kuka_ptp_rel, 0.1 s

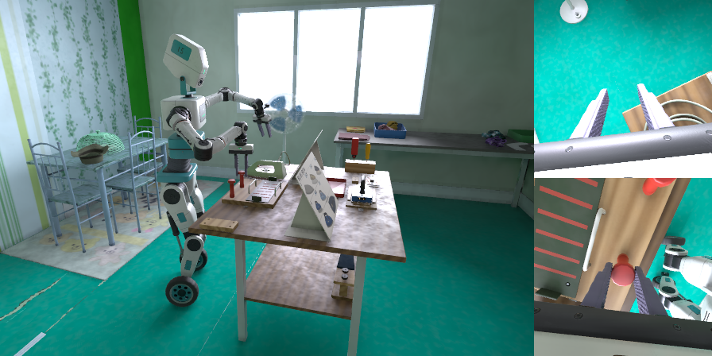R joints 53 53 -56 122 -106 103 156, 377 -232 106, -1 1 -100, -99 10 1, 38. L joints 112 55 -116 100 -105 85 100, 530 401 196, 24 37 -90, 82 -57 -1, 52. Torso joints 388. Base. Camera 479 -2008 679, 2 95 -32, 100 -2 0

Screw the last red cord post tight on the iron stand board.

R: PTP_REL {A1 0.02, A2 -0.02, A3 -0.01, A4 0.06, A5 -0.02, A6 0.02, A7 0.16}
R: GRIP(51.0)
L: PTP_REL {A1 0.02, A2 0.07, A3 0.00, A4 0.06, A5 -0.02, A6 0.00, A7 -0.01}
